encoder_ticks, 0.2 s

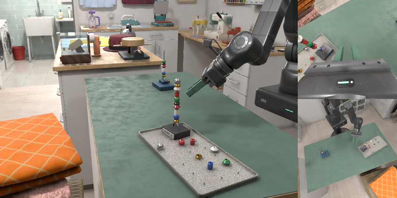R joints -13 40 110 -89 37 -45, 596 -12 112, 51 -50 -70, -69 -73 2, 27. Torso joints 434. Base. Camera 1128 736 407, -42 -84 -34, -89 45 0
1895,2507,3298,1040,2471,1534,27,434,0,0,2048

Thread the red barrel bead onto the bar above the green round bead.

1853,2543,3250,1050,2457,1510,27,434,0,0,2048
